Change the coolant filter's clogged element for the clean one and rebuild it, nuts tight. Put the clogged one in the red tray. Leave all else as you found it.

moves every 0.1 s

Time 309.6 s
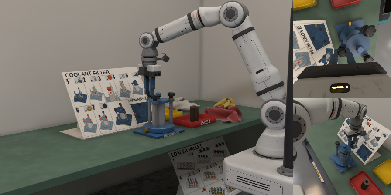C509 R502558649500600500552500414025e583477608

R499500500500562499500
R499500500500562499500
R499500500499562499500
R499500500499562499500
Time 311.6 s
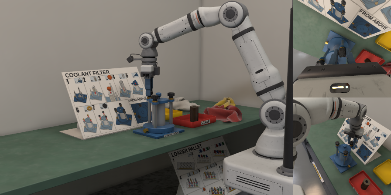C509 R502558649500600500524500597025e583477608

hold
R500500500500499500511
R500500500500495500500
R500500500500475500500
R500500500500453500500
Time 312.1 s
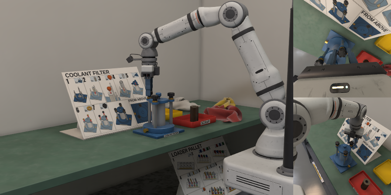C509 R502558649500600500511500599036e583477608

R500499500500441500500
R500499500500439500500
R501500500500438501500
R501500500500438501500
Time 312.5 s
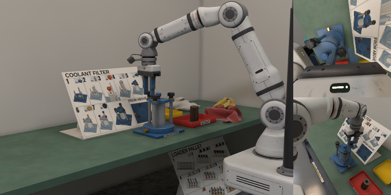C509 R502558649500600500433500574036e583477608

R501500500500438501500
R500499500500438500500
R500500500500438500500
R500500500500439500500
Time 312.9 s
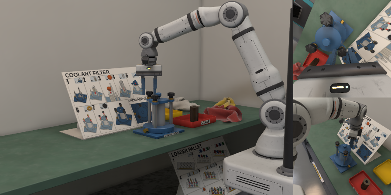C509 R502558649500600500400500496036e583477608

R500500500500439501500
R500500500500438501500
R500500500500438500500
R500500500500438500500
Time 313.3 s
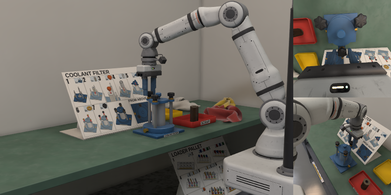C509 R502558649500600500439500421036e583477608

R500499500500438501500
R500499500500439501500
R500500500500439501500
R500500500501438500500
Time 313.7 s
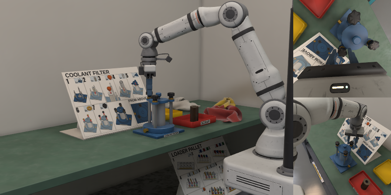C509 R502558649500600500520500402036e583477608

R501500500501438500500
R500499499500438501500
R500500500500438501500
R500500500500438501500
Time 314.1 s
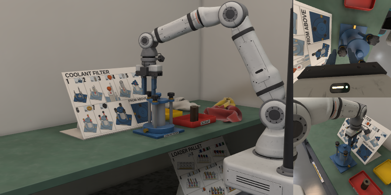C509 R502558649500600500588500453036e583477608

R501500500500439500500
R500500500500443500500
R500500500500462501500
hold
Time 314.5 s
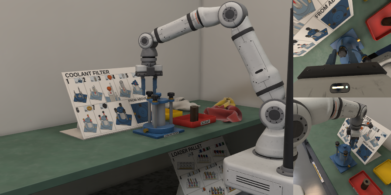C509 R502558649500600500597500525036e583477608

hold
hold
R500500500500501500484
R500500500500505500500
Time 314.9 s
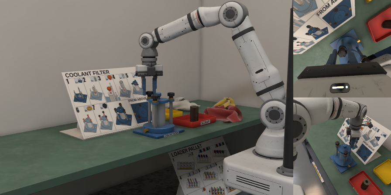C509 R502558649500600500596500527029e583477608

R500500500500525499500
R500500500500547499500
R500500500500559499500
R500500500500561499500
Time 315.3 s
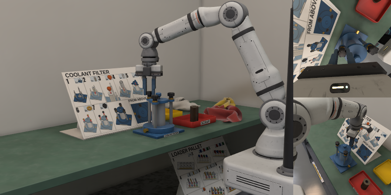C509 R502558649500600500593500463025e583477608

R500500500500562499500
R500500500500562499500
R500500500500562499500
R500500500499562499500
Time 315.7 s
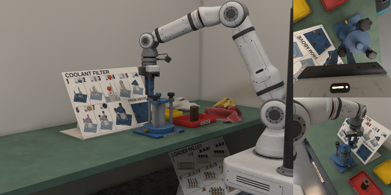C509 R502558649499600501532501405025e583476608

R500500500499562499500
R500500500499562499500
R500500500499561499500
R500500500499561499500
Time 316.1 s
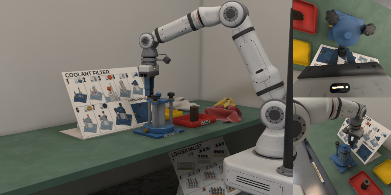C509 R502558649500600501448500414025e583477608

R500500500499562499500
R500500500499562499500
R500500500499562499500
R500500500499562500500
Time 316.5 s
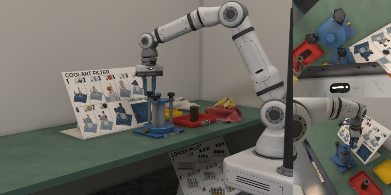C509 R502558648500600500401500485025e583477608

R500500500500562500500
R500500500500562499500
R500500500499562499500
R500500500499562499500
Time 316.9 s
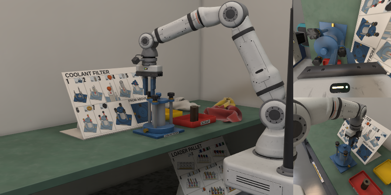C509 R502558648500600500425500566025e583477608

R500500500500562499500
R500500500500562499500
R500500500500561499500
R500500500500557499500
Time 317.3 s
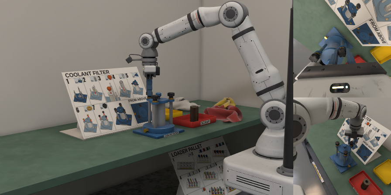C509 R502558649500600500501500600025e583477608

R500500500499538499500
hold
hold
R500500500500500500500
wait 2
R500500500500499500511
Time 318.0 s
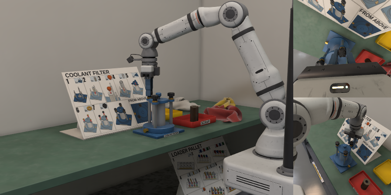C509 R502558649500600500524500597025e583477608

R500500500500495500500
R500500500500475500500
R500500500500453500500
R500499500500441501500
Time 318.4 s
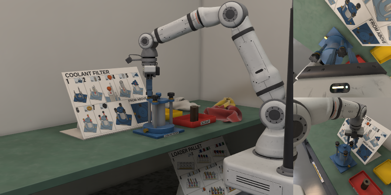C509 R502558649500600500481500598036e583477608

R500499500500439501500
R500500500500439501500
R500500500500438500500
R500500500500438500500
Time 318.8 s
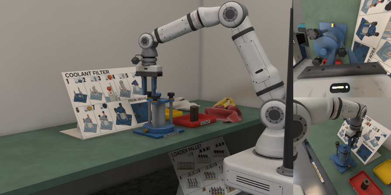C509 R502558649500600500413500549036e583477608

R500500500500438500500
R500500500500438501500
R500500500500438501500
R501499500500439501500
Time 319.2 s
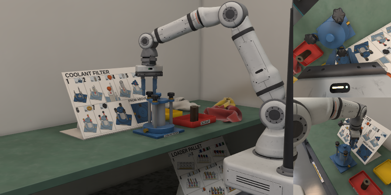C509 R502558649500600500407500464036e583477608

R501499500500439500500
R500500500500438500500
R500500500500438501500
R500500500500438501500
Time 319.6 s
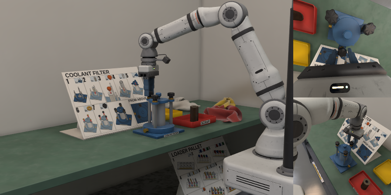C509 R502558649500600499467499406036e583477608

R500500500501438501500
R500500500501438500500
R500500500500439500500
R500499500500439501500
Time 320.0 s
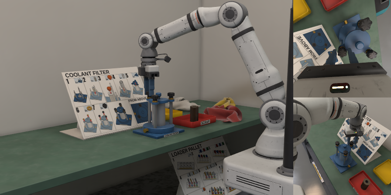C509 R502558649500600500551500414036e583477608

R500500500500438501500
R501500500500438501500
R500500500500438500500
R500500500500438500500
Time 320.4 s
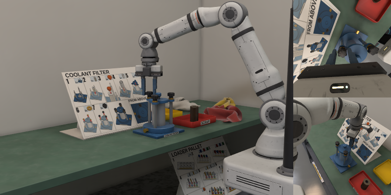C509 R502558649500600500599500484036e583477608

R500500499500442501500
R500500500500463501500
R500499500500485500500
R500499500
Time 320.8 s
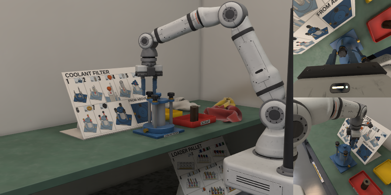C509 R502558649500600500596500528036e582477608

hold
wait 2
R500500500500501501484
R500500500500505500500
R500500500500525500500
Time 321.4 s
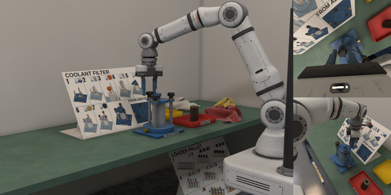C509 R502558649500600500597500525031e583477608

R500500500500547499500
R500500500500559500500
R500500500500561499500
R500500500500562499500
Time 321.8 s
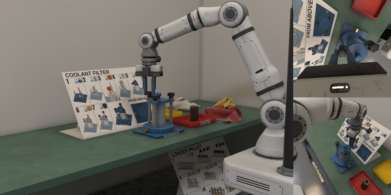C509 R502558649500600500589500454025e583477608

R500500500500562499500
R500500500500562499500
R500500500500562499500
R499500500500562499500
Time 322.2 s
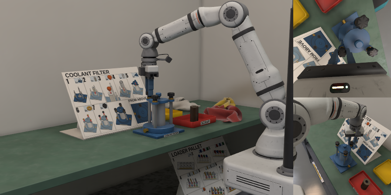C509 R502558649499600500521500402025e583477608

R499500500499562499500
R499500500499562499500
R499500500499562499500
R499500500499562499500
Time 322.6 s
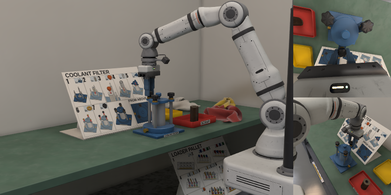C509 R502558648500600500439500421025e583477608

R500500500499562499500
R500500500500561500500
R500500501500561500500
R500500501500562499500
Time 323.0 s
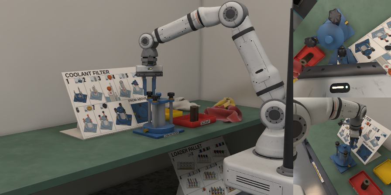C509 R502558648500600500400500495025e583477608

R500500501500562499500
R500500501500562499500
R500500501500562499500
R500500500499562499500
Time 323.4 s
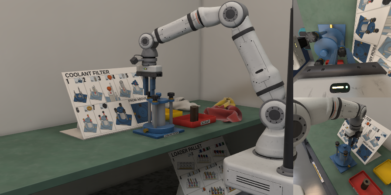C509 R502558649500600500432500574025e583477608

R500500500499562499500
R500500500500562499500
R500500500500558499500
R500500500500537499500
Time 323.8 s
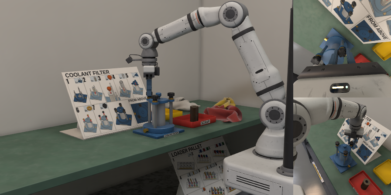C509 R502559649500600500511500599025e583477608

R500500500500515500500
hold
hold
R500500500500499500511
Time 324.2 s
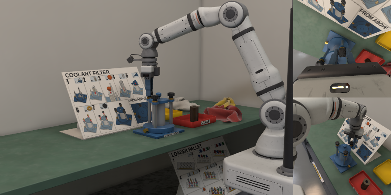C509 R502559649500600500524500597025e583477608

R500500500500495500500
R500500500500475500500
R500500500500453500500
R500500500500441500500
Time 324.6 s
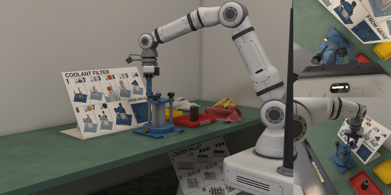C509 R502559649500600500491500600036e583477608

R500500500500439500500
R500500500500438501500
R500500500500438501500
R500499500500438500500
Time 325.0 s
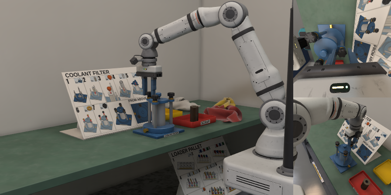C509 R502559649500600500418500558036e583477608

R500499500500439500500
R500500500500439500500
R501500500500438501500
R500500500500438501500
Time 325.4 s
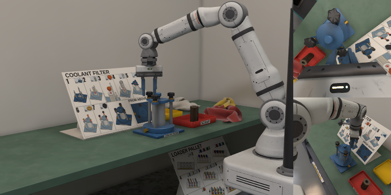C509 R502559649500600500403500475036e583477608

R500500500500438500500
R500500500500438500500
R500500500500438500500
R501499500500439501500
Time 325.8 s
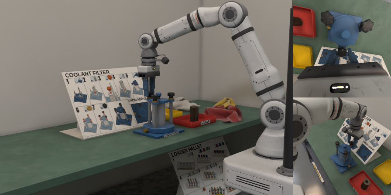C509 R502559649500600500457500410036e583477608

R500500500500439501500
R500500500500438501500
R500500500500438500500
R500499500501438500500
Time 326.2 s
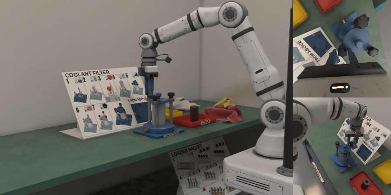C509 R502559649500600499541500409036e583477608

R500500500501438501500
R500500500500438501500
R501500500500439501500
R500499500500439500500
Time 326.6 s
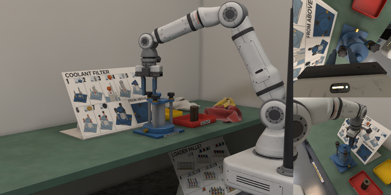C509 R502559649500600500596500473036e583477608

R500499500500442500500
R500500500500462500500
R501501500500485501500
hold
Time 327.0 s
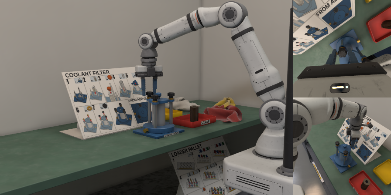C509 R502559649500600500596500528036e583477608

R500499500500500500500
hold
hold
R500500500500500500464
hold
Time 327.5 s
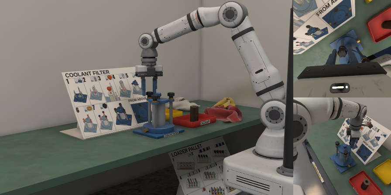C509 R502559649500600500596500528036e583477608

hold
hold
hold
hold
